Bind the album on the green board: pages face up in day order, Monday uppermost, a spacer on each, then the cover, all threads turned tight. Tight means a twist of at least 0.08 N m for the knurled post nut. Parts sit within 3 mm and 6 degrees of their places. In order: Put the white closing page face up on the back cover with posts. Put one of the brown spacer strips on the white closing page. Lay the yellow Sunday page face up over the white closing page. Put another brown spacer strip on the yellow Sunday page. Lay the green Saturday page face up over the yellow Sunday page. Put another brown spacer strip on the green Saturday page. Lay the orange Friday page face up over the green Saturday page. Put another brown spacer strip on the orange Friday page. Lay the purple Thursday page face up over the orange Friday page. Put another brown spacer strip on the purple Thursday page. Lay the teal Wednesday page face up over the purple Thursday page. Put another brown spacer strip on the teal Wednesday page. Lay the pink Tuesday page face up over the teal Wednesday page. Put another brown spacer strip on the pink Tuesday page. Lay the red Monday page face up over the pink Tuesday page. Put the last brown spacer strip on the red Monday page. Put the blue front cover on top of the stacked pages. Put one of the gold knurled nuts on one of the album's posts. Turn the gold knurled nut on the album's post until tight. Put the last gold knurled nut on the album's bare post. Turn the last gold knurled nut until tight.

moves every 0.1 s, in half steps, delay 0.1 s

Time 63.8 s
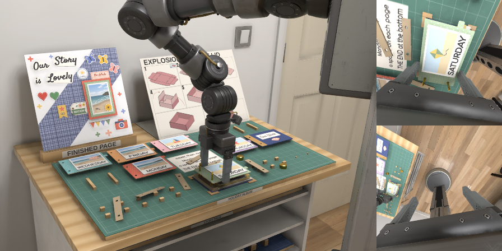C522 R647536504500600500595500470110e688425471 L519643521500600500554500416093e469534524

L502514499
L500506500500498500517
L500502500
hold
hold
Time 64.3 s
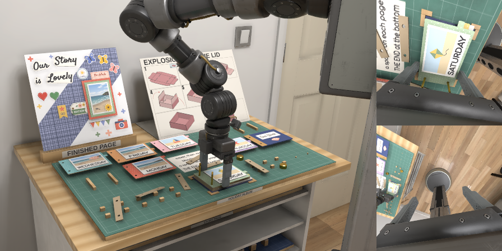C522 R647536504500600500595500470110e688425471 L519646521500600500554500416109e470535524

hold
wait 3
L500488500
L502474501
L503452503
L511438505500502500490
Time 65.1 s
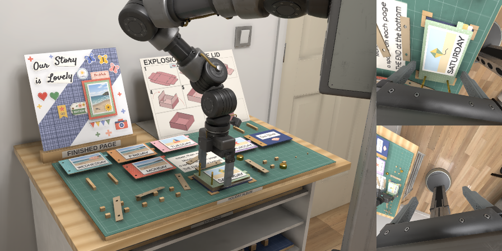C522 R647536504500600500595500470110e688425471 L519642521500600500555500416110e468533523

L530440519
L552454535500500500500
L573474549
L584490559
L592502562e591522593
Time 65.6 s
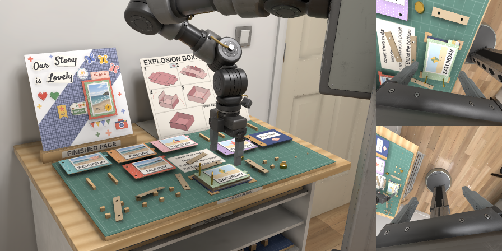C522 R647536504500600500595500470110e688425471 L530631528500600500554500416100e478533535

L590506561
L580512552
L567520541
L544526528
L523528515
